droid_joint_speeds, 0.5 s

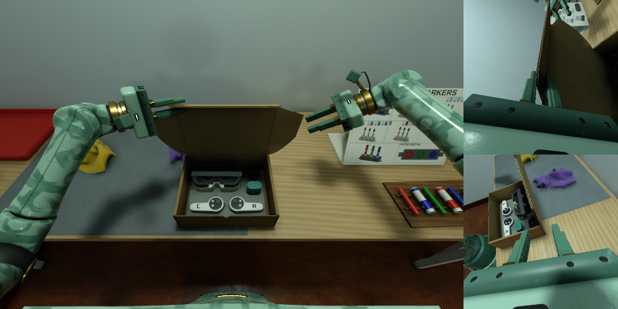R joints 63 47 -52 70 143 -90 -46, 563 -241 253, 10 80 -59, 99 -12 0, 40. L joints 30 35 -16 109 107 -57 -103, 531 131 342, 48 -87 -12, -24 0 -97, 14. Torso joints 372. Base. Head 0 50. Camera 131 0 624, 64 0 -77, 0 -100 0

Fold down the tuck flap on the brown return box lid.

[0.00, 0.00, 0.00, 0.00, 0.00, 0.00, 0.00, 0.64, -0.30, -0.31, 0.23, -0.15, 0.26, -0.02, -1.11, 0.57, 0.000, 0.000, 0.000, 0.000, 0.00, 0.00]
